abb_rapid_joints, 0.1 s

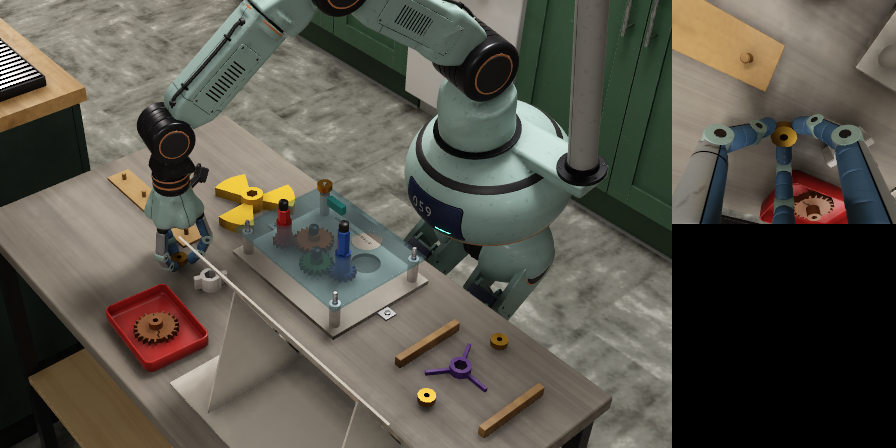R joints 11 36 85 3 48 -99, 534 -108 13, 0 0 -100, 6 100 0, 22, tips 0 -18 145, 16 9 146, -17 10 146. Torso joints 165. Base. Camera 1171 1030 1115, -51 -59 -63, -77 64 2
MoveAbsJ [11.0,36.4,84.9,2.7,48.0,-98.9], vmax, fine, tool0;
g_MoveTo 21.6;
Set_thumb [0.0,-18.0,145.5];
Set_index [16.2,9.2,145.7];
Set_middle [-17.1,9.8,145.6];
Set_torso [165.2];
Set_base [0.0,0.0,0.0];

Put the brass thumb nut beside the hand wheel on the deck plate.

MoveAbsJ [10.7,32.0,87.7,2.7,50.0,-114.6], vmax, fine, tool0;
g_MoveTo 6.5;
Set_thumb [0.0,-9.3,141.5];
Set_index [5.2,3.2,139.7];
Set_middle [-4.9,3.0,140.2];
Set_base [-0.1,-0.1,0.0];
